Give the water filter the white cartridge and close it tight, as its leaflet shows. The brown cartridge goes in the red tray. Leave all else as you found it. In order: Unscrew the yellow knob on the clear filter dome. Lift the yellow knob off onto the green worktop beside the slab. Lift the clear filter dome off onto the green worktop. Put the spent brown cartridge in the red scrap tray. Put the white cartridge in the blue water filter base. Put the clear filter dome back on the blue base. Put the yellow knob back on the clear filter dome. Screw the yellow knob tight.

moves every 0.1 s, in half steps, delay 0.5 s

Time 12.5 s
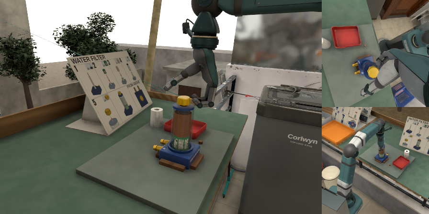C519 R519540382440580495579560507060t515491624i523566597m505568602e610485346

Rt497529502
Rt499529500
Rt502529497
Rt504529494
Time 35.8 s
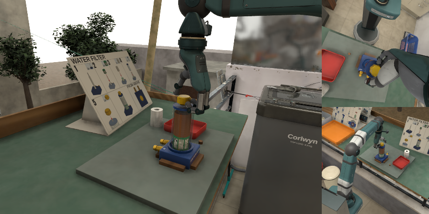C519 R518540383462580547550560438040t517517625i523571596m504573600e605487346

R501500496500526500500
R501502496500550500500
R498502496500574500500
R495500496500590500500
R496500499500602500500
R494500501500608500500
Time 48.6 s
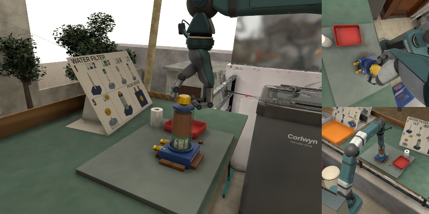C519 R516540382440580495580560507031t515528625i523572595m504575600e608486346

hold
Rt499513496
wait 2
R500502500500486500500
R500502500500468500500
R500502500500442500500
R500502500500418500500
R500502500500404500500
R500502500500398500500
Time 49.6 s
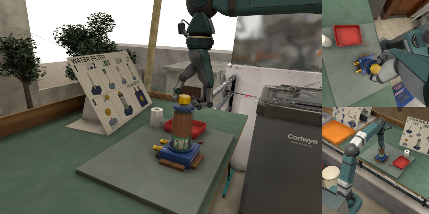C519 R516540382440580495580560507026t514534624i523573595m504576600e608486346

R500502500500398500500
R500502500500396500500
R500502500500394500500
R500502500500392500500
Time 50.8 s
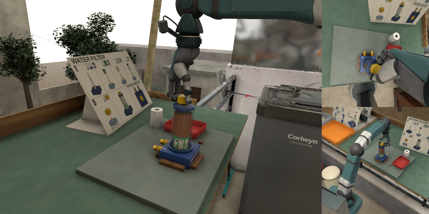C519 R520540380529580447463560570025t514534624i523573595m504576600e599491352

R502502501500388500500
R502502501500386500500
R499502502500386500500
R499502502500388500500
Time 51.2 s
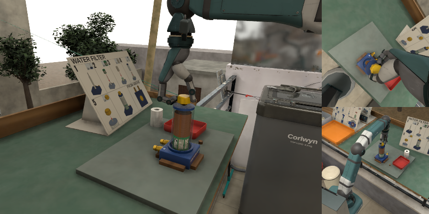C519 R521540381558580485423560520025t514534624i523573595m504576600e595494353

R500500500500394500500
R500498500501402498500
R500494503501410498500
R500490503500416500500
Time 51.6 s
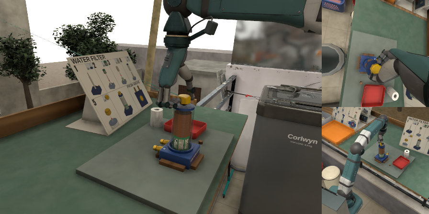C519 R521540383550580534433560456025t514534624i523573595m504576600e595494351

R500490500500418500500
R500490500500422500500
R500492500500440497500
R500494500498460499500
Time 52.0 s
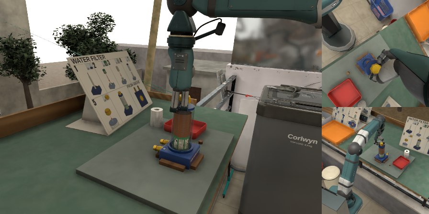C519 R519539384511580559484560422025t514534624i523573595m504577600e598491348

R500498500500480500500
hold
hold
R499500502500500500500
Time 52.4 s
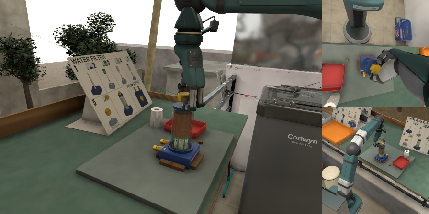C519 R518537384475580555533561427025t513535624i523573595m504577600e602489347

hold
R500498500
R500486500
R500472497500504500500
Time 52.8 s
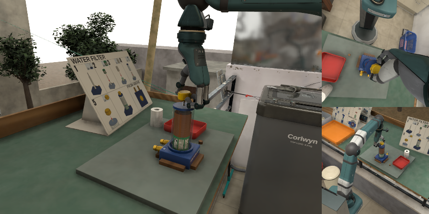C519 R518537384465580549546560435025t513535624i523573595m504577600e603488346

R499462492502518501500
R497464485500538503500
R494488475501562506500
R493514467499582507500
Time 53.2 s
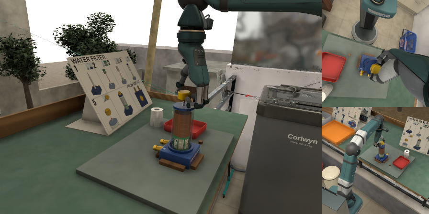C519 R517536384465580549546560435025t513535624i523573595m504577600e603488346

R494528462498590509500
R494532462497594510500
R494532462496596512500
R493532464494596511500
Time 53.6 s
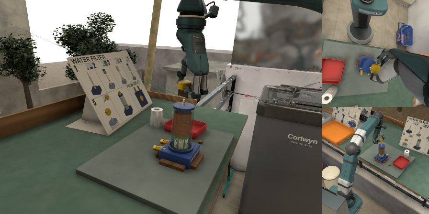C519 R517529382475579556531561427025t513535624i523573595m504577600e602489346

R493532461491596511500
R491532460490596513500
R493532461488598511500
R493534461486596512500
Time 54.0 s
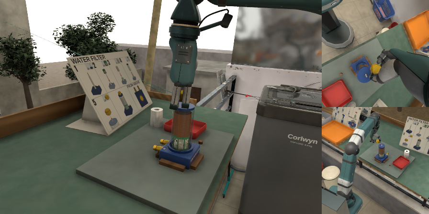C519 R517535374510580560474560424025t513535624i523573595m504577600e601489344

R492542463486592512500
R493554467486582512500
R496576476491558508500
R498594486493534505500
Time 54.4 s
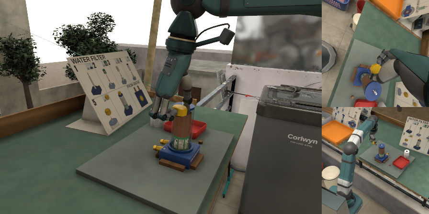C519 R517543365539585535425551459025t513535624i523573595m504577600e603488343

R498600493498516503500
R500594497
R501572498
R500544500
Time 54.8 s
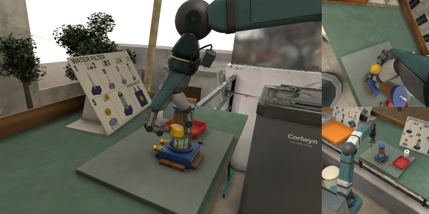C519 R515553357543590498410543509025t513535624i523573595m504577600e605486341

R502526501
R502518501
R500514500
R500510500
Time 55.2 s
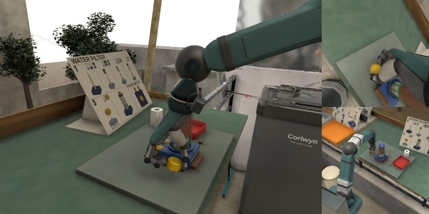C519 R515574355542590492411543518025t513535624i523573595m504577600e603487341

R500506500
Rt504512497
Rt505512497
hold
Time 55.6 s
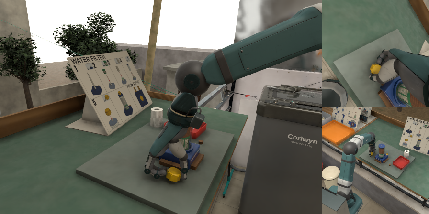C519 R515580355541591492411542518025t513535624i523573595m504577600e601488342

Rt504492500i500499500m500501500
Rt505489501
Rt505487501
Rt500487501i500501500m500501501
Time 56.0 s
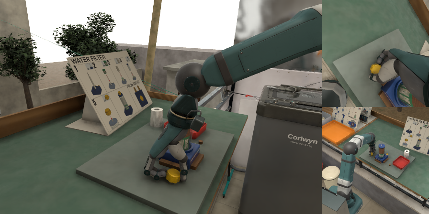C519 R515581355541591492411542518025t514535624i523573595m504576600e601489342

Rt496489500i500501500m500500501
Rt495491499
Rt496494499
Rt498497499
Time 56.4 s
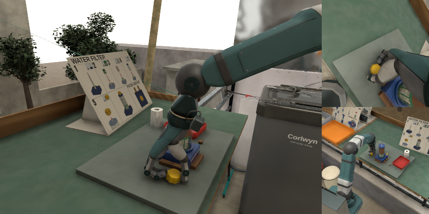C519 R515581355541591492411542518032t520527625i523572595m504576599e601489342

Rt499500500
Rt499501500
hold
hold
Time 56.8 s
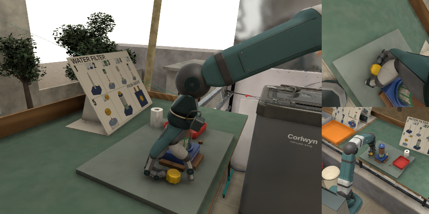C519 R515581355541591492411541518045t517515625i523573595m504576599e601489342

R497498500
R496492499
R497480500
R500464500
R500438500
R500414500
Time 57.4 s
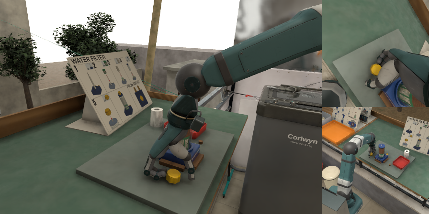C519 R515581355541591492411541518046t515514624i523573595m504576599e601489342

R500398500
R501394506500502500500
R504402521501506508500
R509414540503508518500
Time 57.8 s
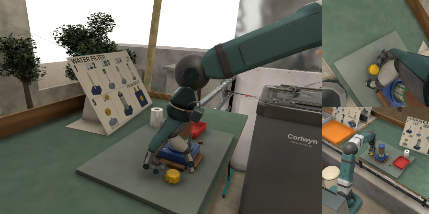C519 R515575355541591492411542518046t515514624i523573595m504576600e602488342

R515430555506512525500
R516444567508514529500
R515452571509514530500
R515454571509516530500
